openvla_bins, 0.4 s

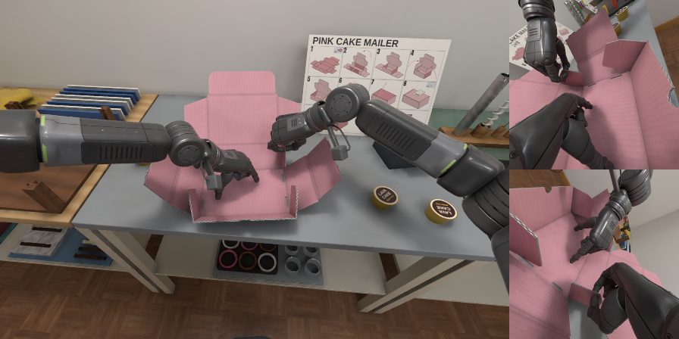R 78 -54 633, -2 35 94, -100 -1 -2, 0, tips 16 37 106, 19 51 108, 7 45 62, -10 43 56, -22 41 51. L -42 47 619, 1 66 75, -86 38 -33, 73, tips 15 15 121, 15 -102 125, 6 -44 74, -9 -40 66, -21 -39 59. Base. Head -3 39. Camera 1265, 1 -67 -74

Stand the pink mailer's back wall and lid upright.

129 156 116 143 127 128 0 128 129 127 128 127 127 128 128 128 128 128 128 128 128 128 128 128 127 128 128 128 155 128 128 128 128 128 128 128 128 128 128 128 128 128 128 128 128 128 128 128 128
